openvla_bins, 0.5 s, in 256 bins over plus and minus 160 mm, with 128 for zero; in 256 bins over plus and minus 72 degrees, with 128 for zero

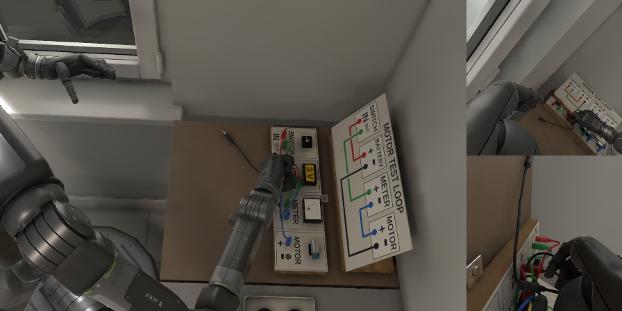R 149 44 1306, 71 1 70, -31 -89 34, 13, tips 17 27 107, 17 66 108, 6 44 71, -10 40 65, -22 40 57. L -354 -177 1253, 71 68 -18, -69 64 -35, 96, tips 15 12 123, 21 -106 124, 4 -106 125, -13 -107 122, -28 -104 102. Base. Camera 1202, 6 -50 -86

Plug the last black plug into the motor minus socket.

93 114 105 120 115 158 32 128 129 128 128 128 128 128 128 130 127 128 129 128 128 129 128 128 128 128 128 128 255 128 128 128 128 128 128 128 128 128 128 128 128 128 128 128 128 128 128
